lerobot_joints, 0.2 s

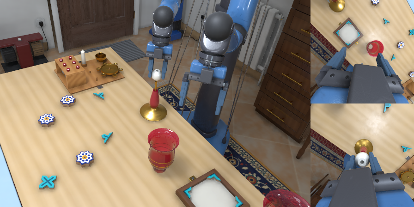R joints -47 12 92 0 -89 0, 408 142 198, 17 19 -97, 74 -68 -1, 41. L joints 30 13 111 -4 -104 9, 485 464 314, 26 22 -94, 64 -77 0, 94. Torso joints 815. Base. Camera 972 897 843, -46 -61 -64, -83 55 7
{"right_j1.pos": -47.3, "right_j2.pos": 11.8, "right_j3.pos": 91.6, "right_j4.pos": 0.4, "right_j5.pos": -88.6, "right_j6.pos": 0.0, "right_grip.pos": 44, "left_j1.pos": 29.9, "left_j2.pos": 12.6, "left_j3.pos": 111.4, "left_j4.pos": -3.6, "left_j5.pos": -104.1, "left_j6.pos": 8.7, "left_grip.pos": 100, "t1.pos": 815.4, "forward.pos": 0.0, "left.pos": 0.0, "turn_left.pos": 0.0}

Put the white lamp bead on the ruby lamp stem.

{"right_j1.pos": -47.3, "right_j2.pos": 11.6, "right_j3.pos": 91.2, "right_j4.pos": 0.3, "right_j5.pos": -88.0, "right_j6.pos": 0.0, "right_grip.pos": 39, "left_j1.pos": 29.9, "left_j2.pos": 12.5, "left_j3.pos": 111.5, "left_j4.pos": -3.6, "left_j5.pos": -104.1, "left_j6.pos": 8.7, "left_grip.pos": 100, "t1.pos": 815.4, "forward.pos": 0.0, "left.pos": -0.1, "turn_left.pos": 0.0}
